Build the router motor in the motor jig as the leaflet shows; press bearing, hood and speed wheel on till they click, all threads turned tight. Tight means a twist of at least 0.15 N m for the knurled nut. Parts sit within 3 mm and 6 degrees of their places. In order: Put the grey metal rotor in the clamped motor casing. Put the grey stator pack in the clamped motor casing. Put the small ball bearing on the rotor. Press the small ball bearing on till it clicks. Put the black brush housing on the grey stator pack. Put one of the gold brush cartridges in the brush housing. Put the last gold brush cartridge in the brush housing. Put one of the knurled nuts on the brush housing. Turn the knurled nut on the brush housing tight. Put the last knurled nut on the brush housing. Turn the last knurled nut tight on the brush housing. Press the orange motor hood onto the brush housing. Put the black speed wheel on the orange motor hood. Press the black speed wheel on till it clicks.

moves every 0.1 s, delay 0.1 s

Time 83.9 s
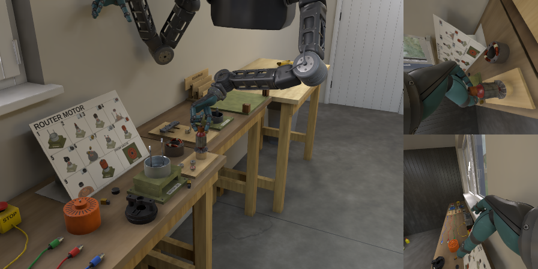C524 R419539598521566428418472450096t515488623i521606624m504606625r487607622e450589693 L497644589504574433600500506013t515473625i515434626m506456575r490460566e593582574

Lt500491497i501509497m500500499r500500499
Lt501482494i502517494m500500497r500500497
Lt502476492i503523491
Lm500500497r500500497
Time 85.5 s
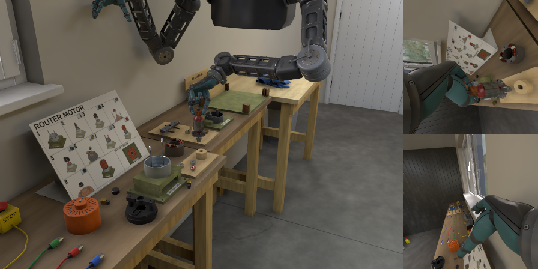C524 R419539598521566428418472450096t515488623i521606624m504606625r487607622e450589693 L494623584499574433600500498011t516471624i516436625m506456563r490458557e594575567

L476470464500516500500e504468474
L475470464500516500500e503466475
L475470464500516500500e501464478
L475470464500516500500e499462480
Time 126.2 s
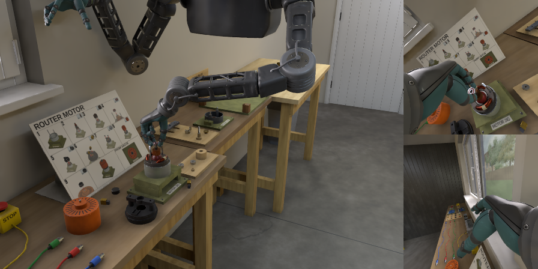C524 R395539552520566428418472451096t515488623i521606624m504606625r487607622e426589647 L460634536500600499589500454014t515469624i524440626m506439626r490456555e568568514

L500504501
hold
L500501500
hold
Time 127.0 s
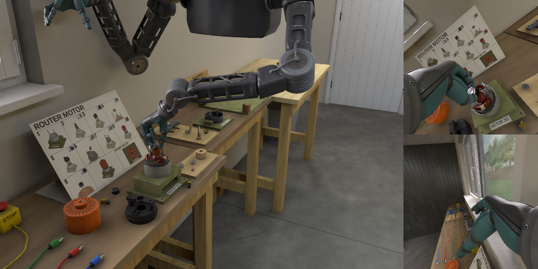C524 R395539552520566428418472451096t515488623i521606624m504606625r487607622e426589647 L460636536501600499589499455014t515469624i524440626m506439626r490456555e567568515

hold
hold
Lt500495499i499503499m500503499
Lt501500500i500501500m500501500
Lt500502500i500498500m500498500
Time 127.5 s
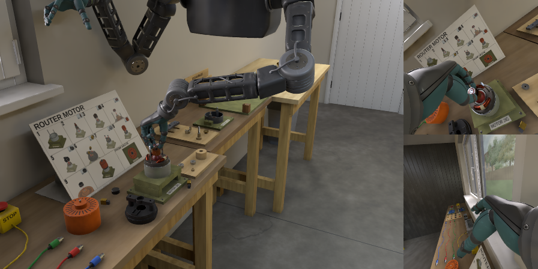C524 R395539552520566428418472451096t515488623i521606624m504606625r487607622e426589647 L460637536501600499589499455014t515469624i524440626m506439626r490456555e567569515

Lt500504500i500495500m500496500
Lt500507499i500491499m500491499r500501503
Lt500505500r500503506
Lt500502500i500496500m500496500r500503506
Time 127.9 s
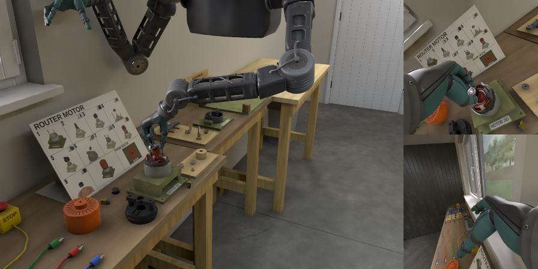C524 R395539552520566428418472451096t515488623i521606624m504606625r487607622e426589647 L460637536501600499589499455024t515474625i524435626m506434626r490457556e567569515

Lr500502506
L499497500r500501505
L499490499i500501500m501501500r500500504
L499486499
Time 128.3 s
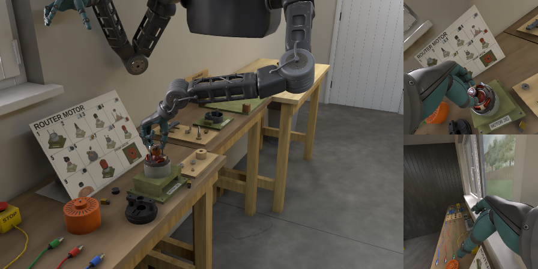C524 R395539552520566428418472451096t515488623i521606624m504606625r487607622e426589647 L460636536501600499589499455030t515476625i524431626m506430626r490460564e567568515

L500487499
L501492500
hold
hold
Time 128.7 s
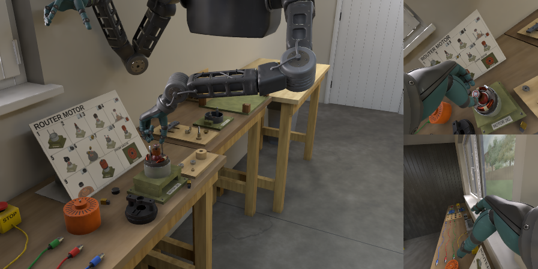C524 R395539552520566428418472451096t515488623i521606624m504606625r487607622e426589647 L460631536501600499589499455030t515476625i524431625m507431626r490460566e568567513

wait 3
Lt500494500i500505500m500506500
hold
Lt500494500i500505500m500506500
Lt500495500i500506500m500506500
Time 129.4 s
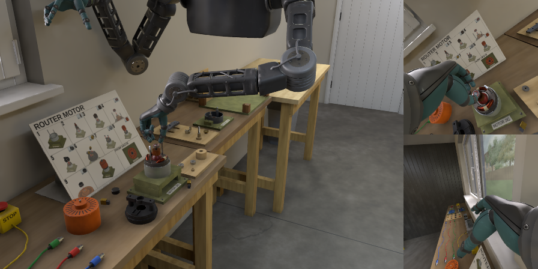C524 R395539552520566428418472451096t515488623i521606624m504606625r487607622e426589647 L460631536501600499589499455020t515471625i524436626m507436626r490460566e568567513

Lt500495500i500505500m500506500
Lt500495500i500506500m500506500
Li500503500m500501500
Lt501487496i499507498m499507497r500500499
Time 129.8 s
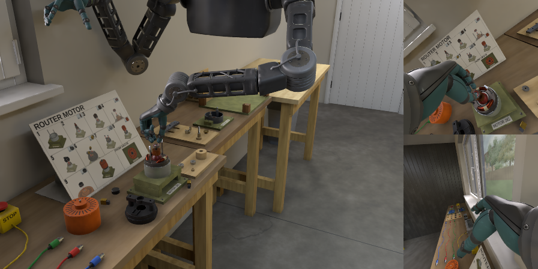C524 R395539552520566428418472451096t515488623i521606624m504606625r487607622e426589647 L460631536501600499589499455007t515465625i524442626m507443626r490460566e568567513

Lt500498499i500502499m500501499r500500501
Lt501489496i499506498m499506497r500500499
Lt502483493i498509497m499508496r500500497
Lt502481491i498510496m499510495r500500497
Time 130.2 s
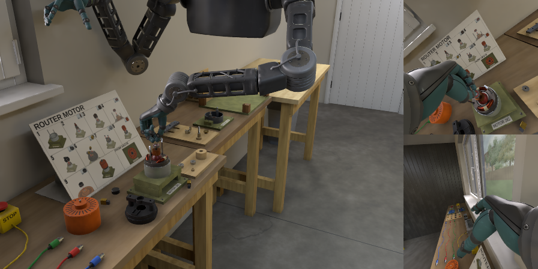C524 R395539552520566428418472451096t515488623i521606624m504606625r487607622e426589647 L460631536501600499589499455000t516457622i523447624m506448623r490460565e568567513

L499502500500500501500t499507502i500497501m501496502r500500501
L499506500501500501500t499508503r500500503
L500509500i500497501
L501509500
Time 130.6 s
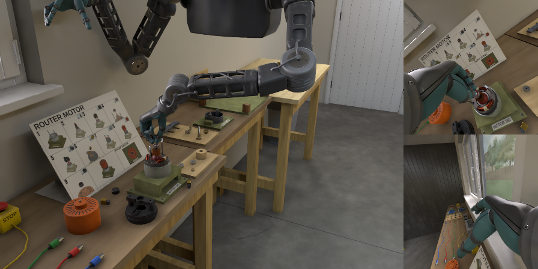C524 R395539552520566428418472451096t515488623i521606624m504606625r487607622e426589647 L460633536500600500589500455000t515460624i523445625m506446625r490460566e568567514

L502509500
L503509499m500499501
L504512499500500499500
L504514500500500498500m500498502
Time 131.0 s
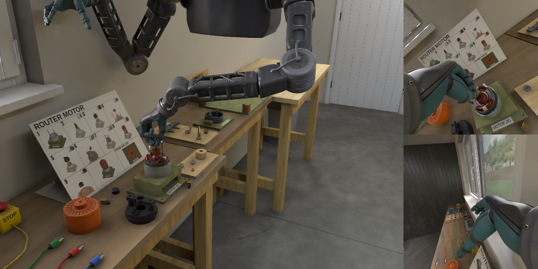C524 R395538552520566428418471451096t515488623i521606624m504606625r487607622e426589647 L459634536499600500589501455002t515462624i523444625m506446624r490460566e568568514

L505514500t501500500m500497502
L506514500
Lt501499500m500496503
Li501499500
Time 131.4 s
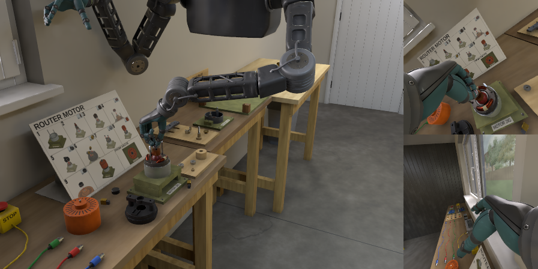C524 R395539552520566428418471451096t515488623i521606624m504606625r487607622e426589647 L459634536499600500589501455002t515463624i523445625m506446624r490460566e567568515

Lm500496503
L506515500m500495503
L508518500500500498500i500500501m500495504
L509521500500500497500i500500501
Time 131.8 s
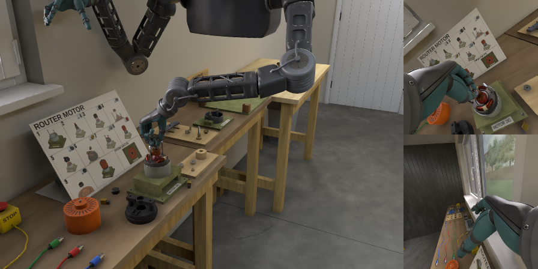C524 R395538552520566428418471451096t515488623i521606624m504606625r487607622e426589647 L459634536499600500589501455002t515462624i524444625m506446624r490460566e568568515

L510523500m500494504
L511524501m500493505
hold
hold
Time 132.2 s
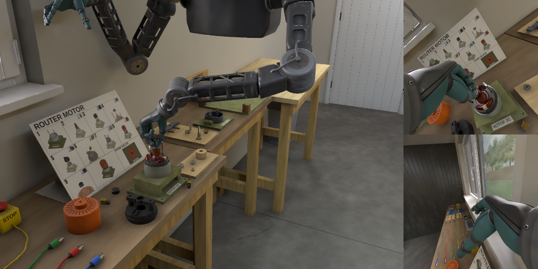C524 R395538552520566428418471451096t515488623i521606624m504606625r487607622e426589647 L460635535499600500589501455002t515462624i524444626m506446623r490460566e568568515

Lm501492506
hold
L509522501t501505500i499495499m501486506
L508518501t501506501m501484506
L506514501500500498500t501506501i499494499m501483506
L504509501500500499500t501507502m501482507
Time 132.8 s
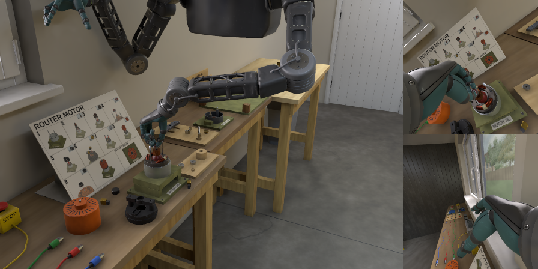C524 R395538552520566428418471451096t515488623i521606624m504606625r487607622e426589647 L460635535500600500589500455005t515462623i523440625m506445623r490460566e568568514

L502504501t501509502i500499500m501482507
L500499501501499500500t501510502i501501501m501482507
L499493501t500504501i501502501m500485506
L499484502t499498499e499492494
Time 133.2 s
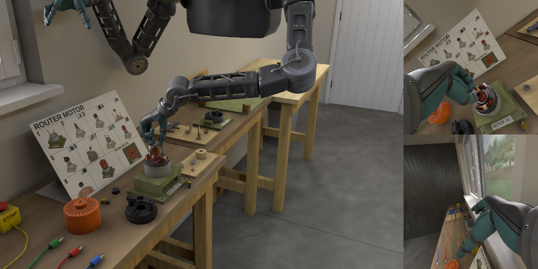C524 R395538552520566428418472451096t515488623i521606624m504606625r487607622e426589647 L460633536499600500589501455020t516470625i524438625m507433628r490460566e568568514

L499480500t499496499m500505498
L500485499m500512496
L500492501m500512496
hold
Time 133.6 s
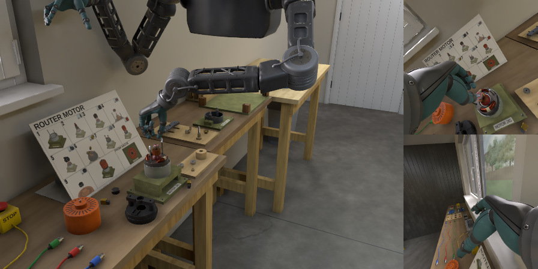C524 R395538552520566428418472451096t515488623i521606624m504606625r487607622e426589647 L460627536499600500589501455015t515467624i524440626m507435627r490460566e568565512

Lm500503499
Lm500501499
hold
hold
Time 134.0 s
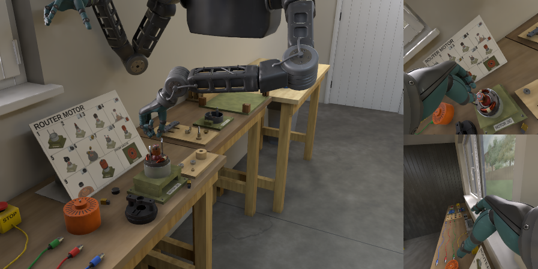C524 R395538552520566428418472451096t515488623i521606624m504606625r487607622e426589647 L460626536499600500589501455012t515467624i524440626m507440625r490460566e568565512

hold
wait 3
Lt500499500i500502500m500501500
Lt500494498i499504499m500503499
Lt503474490i497514495m499512494r500500498
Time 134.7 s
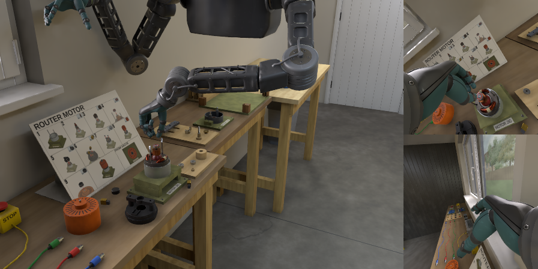C524 R395538552520566428418472451096t515488623i521606624m504606625r487607622e426589647 L460626536499600500589501455011t515466624i524441626m507440625r490460566e568565512

Lt501489497i499506498m499505498r500500499
Lt503475487i498513494m499512494r500500498
Lt499509503i501497501m500496503r500500501
Lt500507503i500498501m500497502r500500499
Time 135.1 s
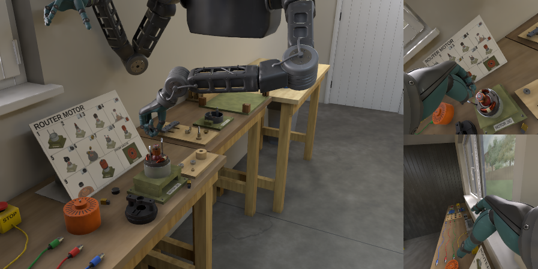C524 R395538552520566428418472451096t515488623i521606624m504606625r487607622e426589647 L460626536499600500589501455000t516453620i523446624m506448622r490460565e568565512

Lt500509503i500497501m500496502r500500501
Lt501493498i499504499m500504499r500500499
Lt501492498i500503499m500503499r500500501
Lt502478491i498510496m500509495r500500498
